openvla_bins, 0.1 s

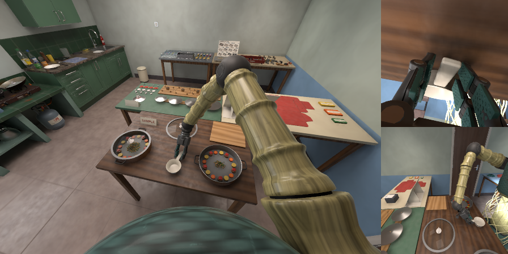R -75 201 894, -25 96 13, 91 28 -30, 40. Camera 803, 0 -72 -69

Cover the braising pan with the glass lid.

131 115 126 129 130 127 90
